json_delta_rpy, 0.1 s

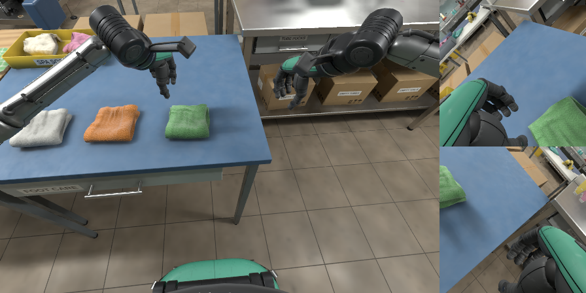R 513 -209 920, 0 0 -100, 94 35 0, 32, tips 15 23 124, 21 70 125, 4 70 125, -13 70 121, -28 72 109. L 582 89 918, 6 -1 -100, -99 16 -6, 37, tips 15 -21 124, 21 -73 125, 4 -73 125, -13 -73 122, -28 -75 109. Base. Head -5 47. Camera 141 -9 1265, 57 -5 -82, -8 -100 1

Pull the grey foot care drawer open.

{"base": {"forward": -5.3, "left": 7.9, "turn_left": 0.0}}
